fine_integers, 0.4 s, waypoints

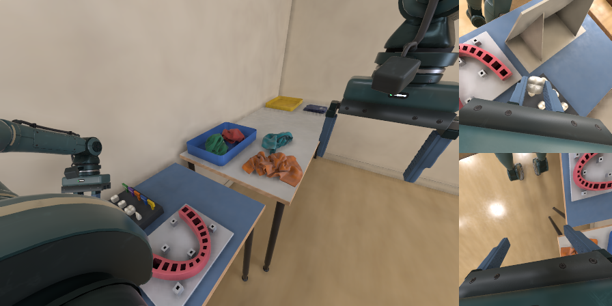R 417 6 493, 0 0 -100, 0 100 0, 110. L 130 603 217, -43 -37 -82, -66 75 1, 32. Base. Camera 103 52 646, 70 49 -52, 58 -82 0
41673,594,49325,-6,-31412,-3,11000,13006,60255,21667,9093,-23969,2743,3245,0,0,0

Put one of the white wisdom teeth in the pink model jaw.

41664,580,49331,-5,-31415,-6,11000,13273,56904,20697,12817,-22509,3989,2946,10,-8,1
